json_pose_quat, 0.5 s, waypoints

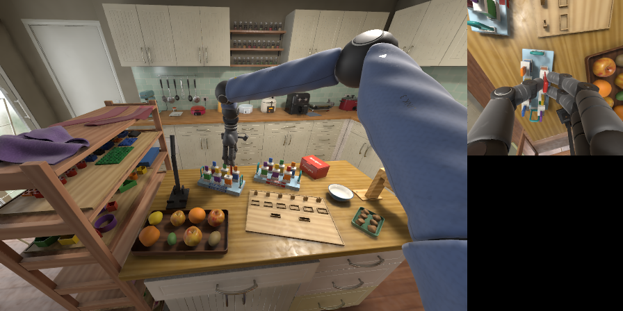R 848 -62 202, -3 0 -100, -91 42 3, 3, tips 0 -13 177, 15 12 178, -15 12 178. Base. Head -5 30. Camera 149 -11 641, 86 -8 -50, -9 -100 0
{"arm": {"position": [0.848, -0.062, 0.202], "rotation": [0.015, 0.539, -0.842, -0.007], "gripper": 0.003, "thumb": [0.000, -0.013, 0.177], "index": [0.015, 0.012, 0.178], "middle": [-0.015, 0.012, 0.178]}, "base": [0.000, 0.000, 0.000], "head": [-0.090, 0.515]}

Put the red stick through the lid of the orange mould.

{"arm": {"position": [0.853, -0.044, 0.199], "rotation": [0.011, 0.534, -0.845, -0.008], "gripper": 0.000, "thumb": [0.000, -0.004, 0.173], "index": [0.015, 0.005, 0.175], "middle": [-0.015, 0.005, 0.175]}, "head": [-0.088, 0.515]}
